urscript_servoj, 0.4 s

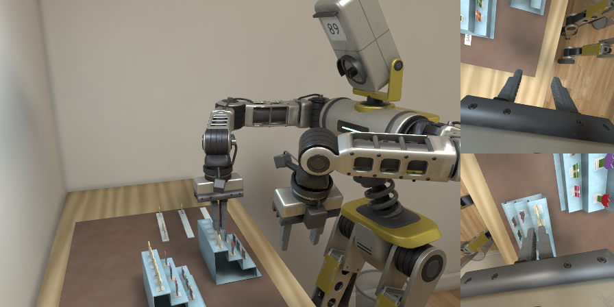R joints 94 12 -93 75 -86 89 -18, 494 -20 148, 0 0 -100, 99 -15 0, 7. L joints 112 57 -106 94 -59 85 -65, 444 243 220, -9 -33 -94, -98 18 3, 52. Torso joints 430. Base. Camera 856 816 605, -41 -86 -29, -90 43 -2
servoj([1.6331, 0.2179, -1.6201, 1.3175, -1.5071, 1.5511, -0.3207]) # right
rq_move(240) # right
servoj([1.9492, 0.9988, -1.8492, 1.6407, -1.0373, 1.4794, -1.1412]) # left
rq_move(134) # left
set_torso([0.430])
set_base([0.000, 0.000, 0.0000])

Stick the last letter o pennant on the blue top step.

servoj([1.6324, 0.4009, -1.6187, 1.3779, -1.5149, 1.5565, -0.4351]) # right
rq_move(233) # right
servoj([1.9495, 0.9998, -1.8491, 1.6404, -1.0369, 1.4799, -1.1423]) # left
set_base([0.000, 0.000, -0.0001])
